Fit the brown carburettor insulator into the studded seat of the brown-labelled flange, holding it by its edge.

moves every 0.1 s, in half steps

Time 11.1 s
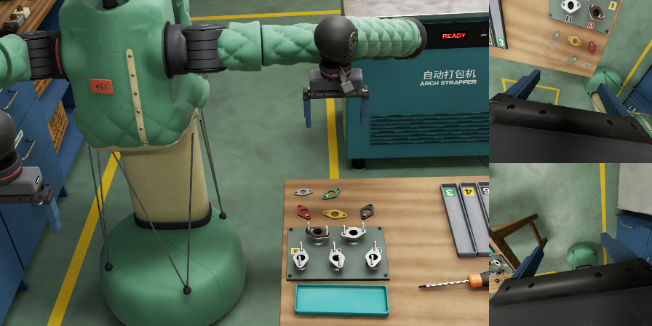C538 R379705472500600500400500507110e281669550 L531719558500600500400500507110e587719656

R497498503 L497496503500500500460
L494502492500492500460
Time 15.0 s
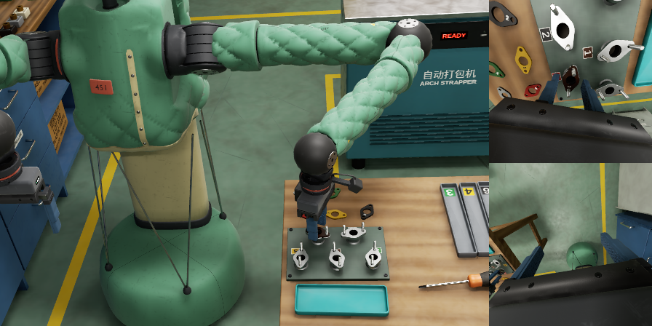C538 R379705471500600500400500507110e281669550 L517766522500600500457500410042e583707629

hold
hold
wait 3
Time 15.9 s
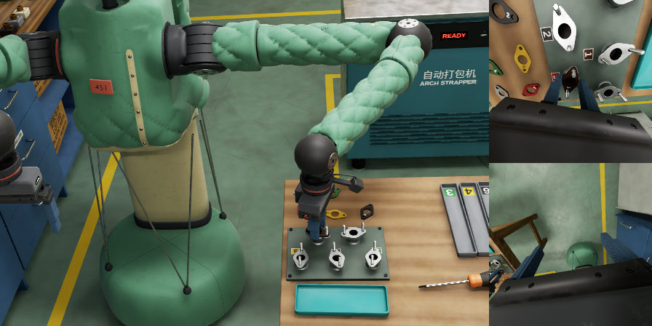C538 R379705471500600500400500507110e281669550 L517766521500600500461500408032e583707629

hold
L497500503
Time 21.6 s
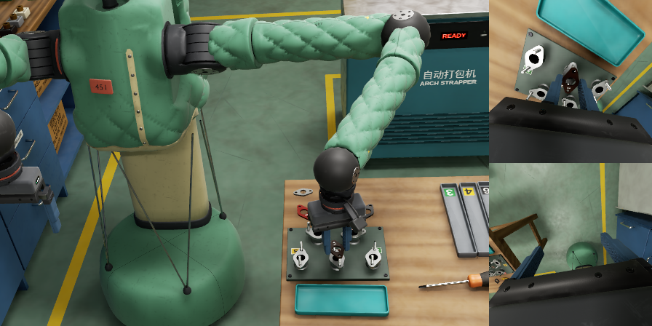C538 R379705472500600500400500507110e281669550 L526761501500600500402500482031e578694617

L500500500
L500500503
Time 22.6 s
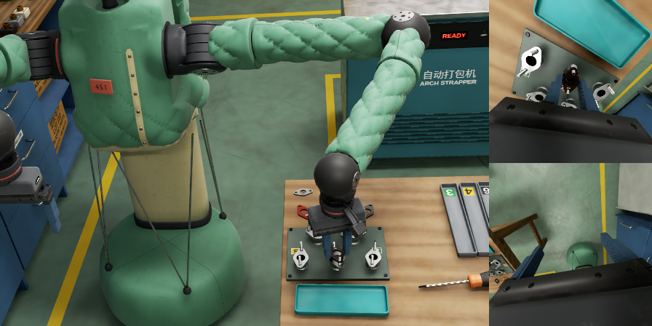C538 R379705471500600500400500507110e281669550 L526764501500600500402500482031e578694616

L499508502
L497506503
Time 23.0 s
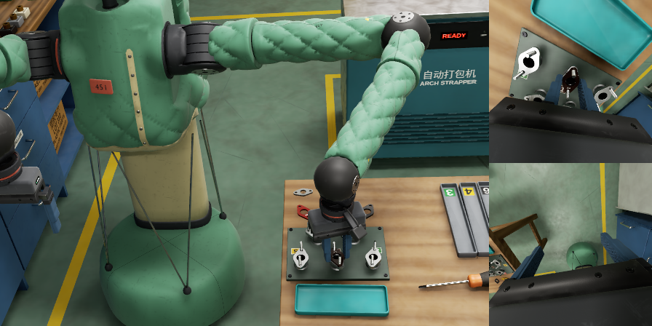C538 R379705471500600500400500507110e281669550 L526766501500600500402500482031e578695616

hold
hold
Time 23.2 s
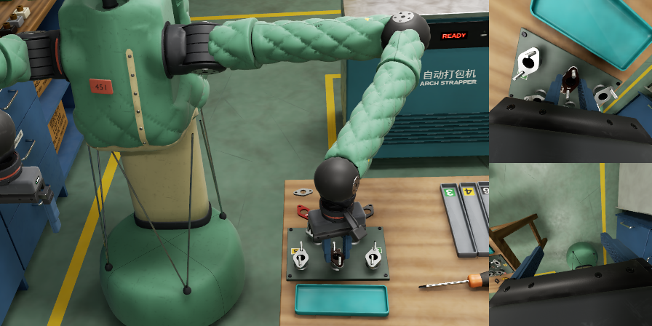C538 R379705472500600500400500507110e281669550 L526767501500600500402500482031e578694616

L499496502
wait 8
L499496502500500500510
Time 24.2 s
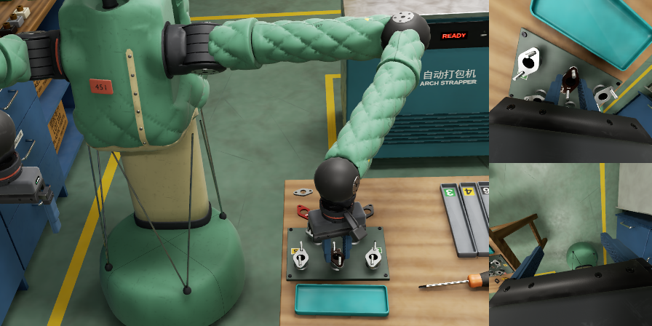C538 R379705471500600500400500507110e281669550 L526767501500600500402500482031e578694616

hold
hold
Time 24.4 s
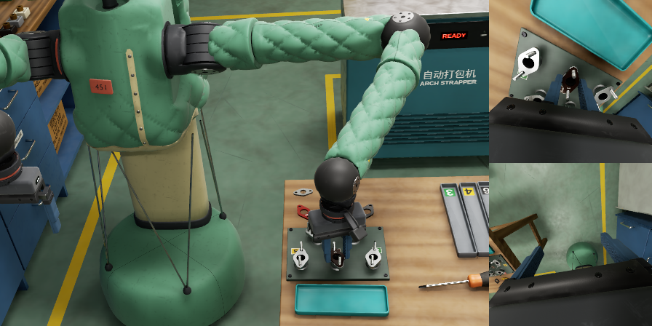C538 R379705471500600500400500507110e281669550 L526767501500600501402500482040e578694616

hold
L499492504
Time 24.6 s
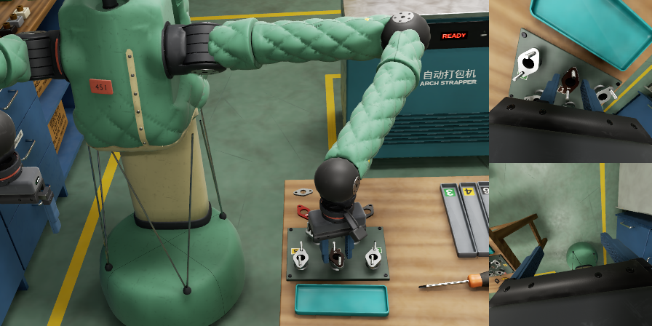C538 R379705471500600500400500507110e281669550 L526767501500600500402500482041e578694616

L499484504
L497472503
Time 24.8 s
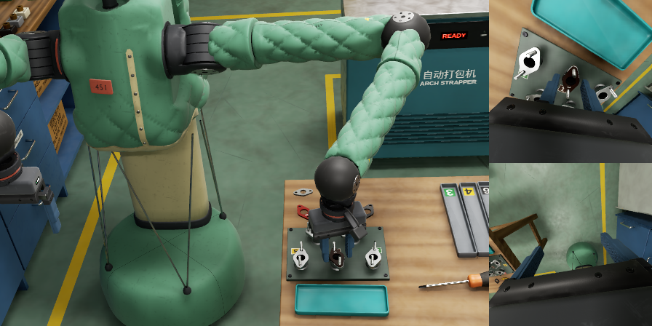C538 R379705471500600500400500507110e281669550 L526765501500600500402500482041e578694616

L499456502
L499440502
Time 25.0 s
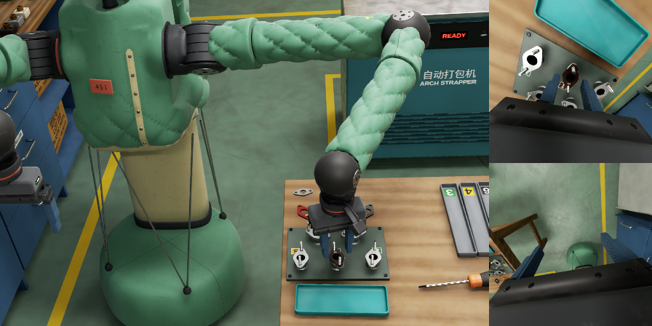C538 R379705471500600500400500507110e281669550 L526761501500600500402500482041e578693617

L497428503
L497422503
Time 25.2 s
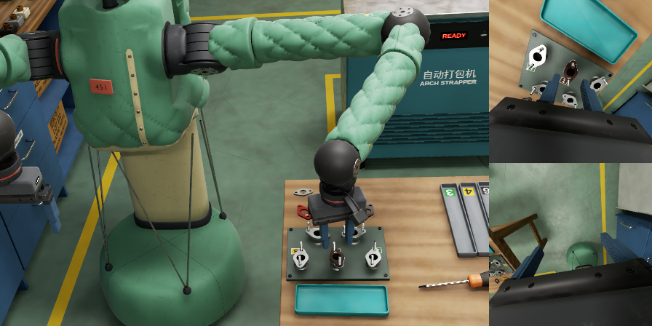C538 R379705471500600500400500507110e281669550 L526754501500600500402500482041e578692617

L499430502e492482488
L499448502
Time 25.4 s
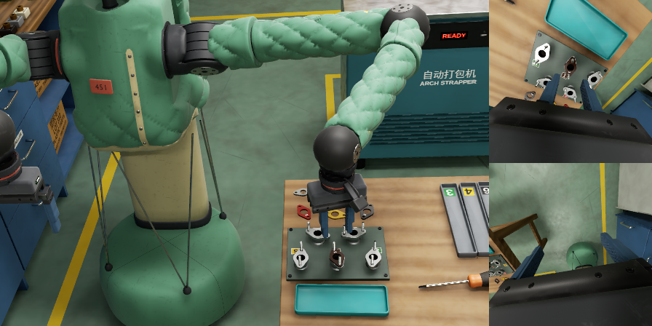C538 R379705472500600500400500507110e281669550 L526746501500600500402500482041e578690617

L499466502
L499480502
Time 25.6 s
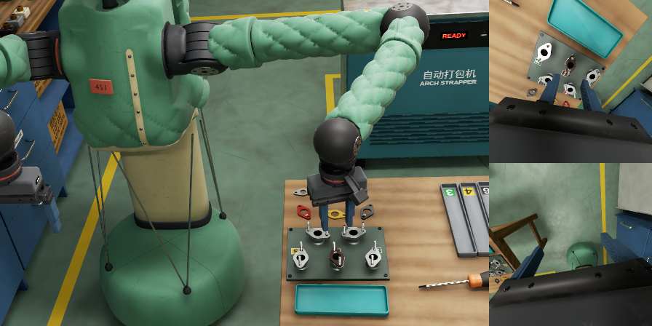C538 R379705471500600500400500507110e281669550 L526742501500600500402500482041e578689617

L497490503
hold
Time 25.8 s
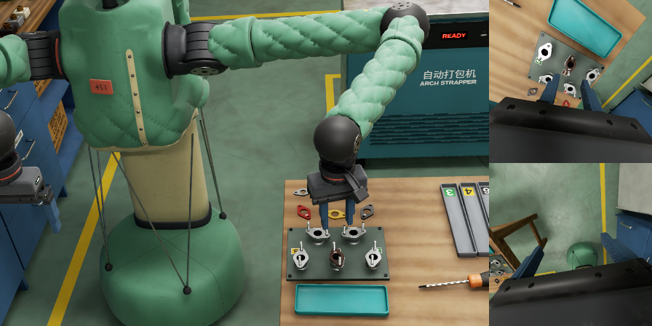C538 R379705471500600500400500507110e281669550 L526742501500600500402500482041e577689617

hold
hold
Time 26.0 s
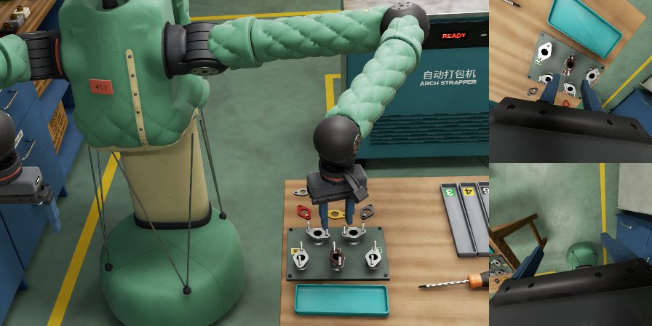C538 R379705471500600500400500507110e281669550 L526742501500600500402500482041e577689617

hold
hold
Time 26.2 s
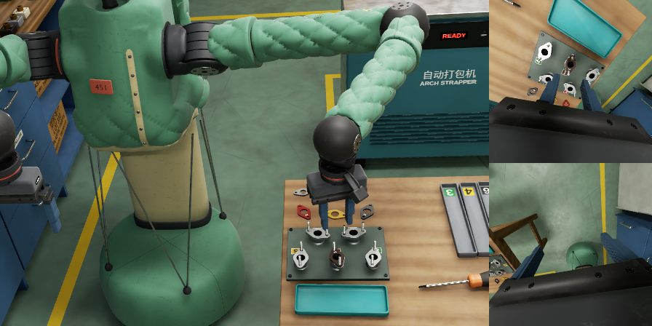C538 R379705471500600500400500507110e281669550 L526742501500600500402500482041e577689617

hold
hold
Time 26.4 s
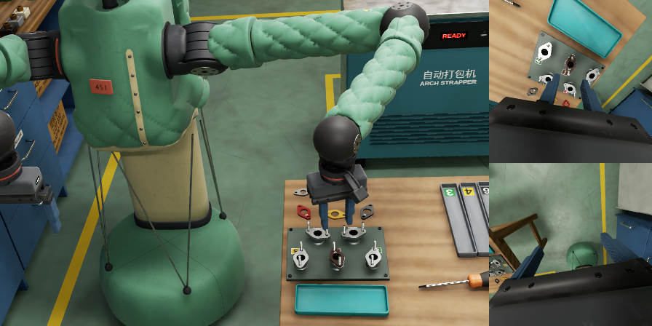C538 R379705471500600500400500507110e281669550 L526742501500600500402500482041e577689617

done
